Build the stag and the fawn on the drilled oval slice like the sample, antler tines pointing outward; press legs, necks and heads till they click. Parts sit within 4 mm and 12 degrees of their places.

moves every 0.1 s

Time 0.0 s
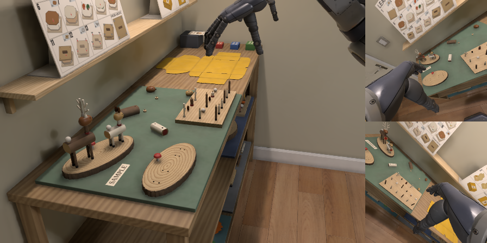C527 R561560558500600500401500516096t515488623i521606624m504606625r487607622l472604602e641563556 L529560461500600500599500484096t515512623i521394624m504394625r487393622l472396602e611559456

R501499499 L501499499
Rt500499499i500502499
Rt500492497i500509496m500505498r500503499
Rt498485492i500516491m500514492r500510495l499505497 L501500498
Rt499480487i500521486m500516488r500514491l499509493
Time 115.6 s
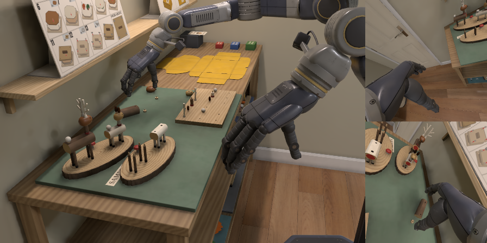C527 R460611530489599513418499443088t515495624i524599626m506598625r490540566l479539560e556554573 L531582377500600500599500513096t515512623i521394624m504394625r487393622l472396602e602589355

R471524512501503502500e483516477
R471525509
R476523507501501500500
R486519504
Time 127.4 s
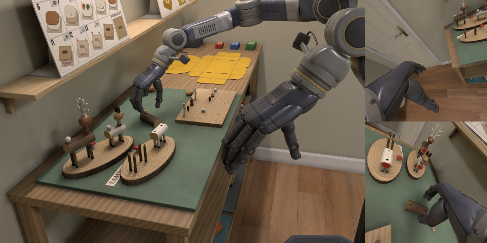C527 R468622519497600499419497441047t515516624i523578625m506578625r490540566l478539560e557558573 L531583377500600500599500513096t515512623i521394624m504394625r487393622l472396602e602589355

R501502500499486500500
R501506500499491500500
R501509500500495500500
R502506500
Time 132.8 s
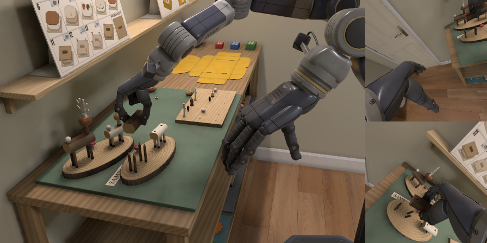C527 R465602455497600501405497531029t515524624i524567626m506568625r490542556l478541551e536538512 L531583377500600500599500513096t515512623i521394624m504394625r487393622l472396602e602589355

R502515478500509501500e507516461
R501520486500506501500
R501519493
R501515498499501500500
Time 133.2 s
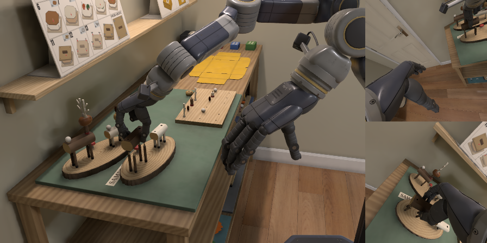C527 R465611447497600501408497540029t515524624i524567626m506568625r490542556l478541551e539544499 L531583377500600500599500513096t515512623i521394624m504394625r487393622l472396602e602589355

R501508501
hold
R501500501
hold
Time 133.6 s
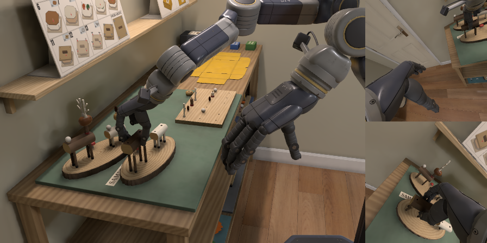C527 R465612447497600501409497540029t515524624i524567626m506568625r490542556l478541551e539546499 L531583377500600500599500513096t515512623i521394624m504394625r487393622l472396602e602589355

R502499501
hold
hold
hold
R502500501500502501500
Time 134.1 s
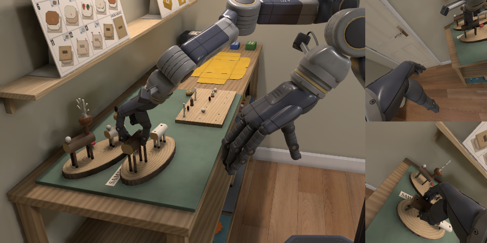C527 R465612447497600501409497541029t515524624i524567626m506568625r490542556l478541551e539546499 L531583377500600500599500513096t515512623i521394624m504394625r487393622l472396602e602589355

R503501501499503501500
R503502502
R501503503
R501503503t503518496r500501499l500501500
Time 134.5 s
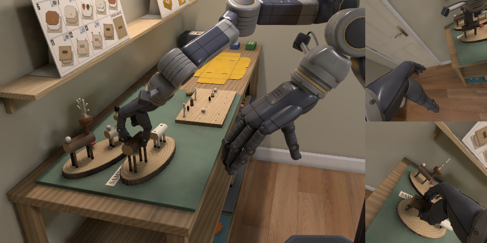C527 R466614448497600500410497543029t515524624i524567626m506568625r490542556l478541551e539547499 L531583377500600500599500513096t515512623i521394624m504394625r487393622l472396602e602589355

R501502502
R501502502
R502502501
hold
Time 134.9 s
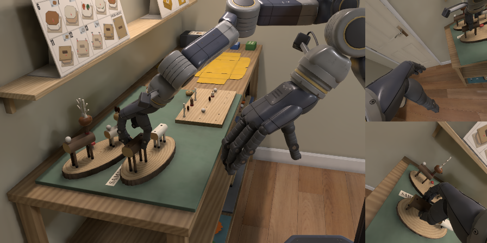C527 R466615448497600500410497543029t516524624i524568626m506568625r490543556l478542551e538547499 L531583377500600500599500513096t515512623i521394624m504394625r487393622l472396602e602589355

hold
R501499501
hold
hold
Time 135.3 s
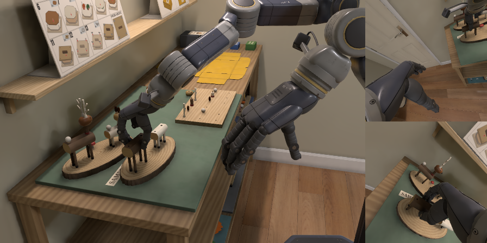C527 R466615448497600500410497543029t516524624i524568626m506568625r490543556l478542551e539547499 L531583377500600500599500513096t515512623i521394624m504394625r487393622l472396602e602589355

hold
hold
hold
hold
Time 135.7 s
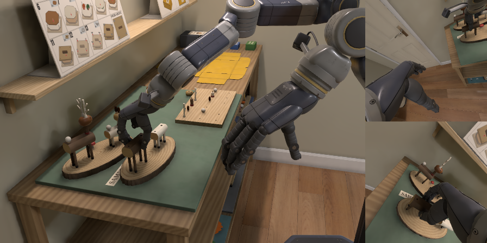C527 R466615448497600500410497543029t516524624i524568626m506568625r490543556l478542551e539547499 L531583377500600500599500513096t515512623i521394624m504394625r487393622l472396602e602589355

hold
Rt501515496i498491497m500494498
Rt500506499i499496499m500497499
Rt500499500i500501500m500501500
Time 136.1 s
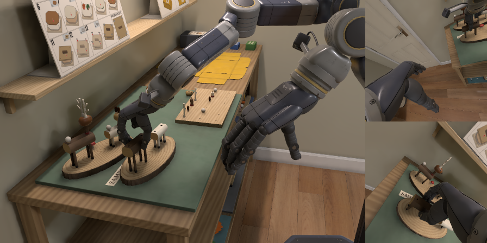C527 R466615448497600500410497543030t516523624i523568626m506568625r490543556l478542551e539547499 L531583377500600500599500513096t515512623i521394624m504394625r487393622l472396602e602589355

Rt500498500i501502500m500502500
Rt500498500i500503500m500503500
Rt500497500i500504500m500504500
Rt500495500i500507500m500506500r500499504l501498502
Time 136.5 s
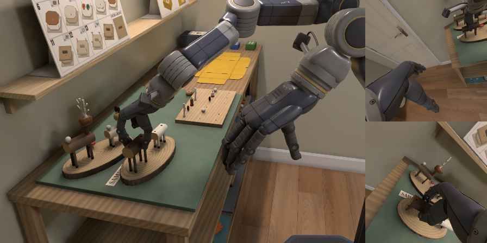C527 R466615448497600500410497543037t516520625i524572626m506572625r490543556l478542551e539547499 L531583377500600500599500513096t515512623i521394624m504394625r487393622l472396602e602589355

Rt500497500i500505500l501498503
Rt499499500r500498507l501498506
hold
Rr500500504l500499503
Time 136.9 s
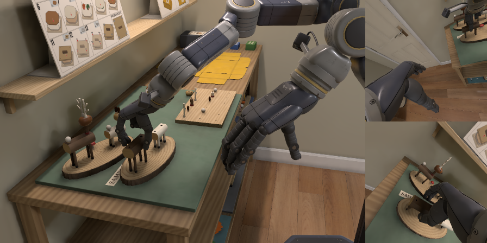C527 R466615448497600500410497543043t515518625i524576626m506576625r490541563l479539557e539547499 L531583377500600500599500513096t515512623i521394624m504394625r487393622l472396602e602589355

Rr500500502l500500502
Rr500500502l500500502
R501495501
R501489501r500500502
R501486501r500499501
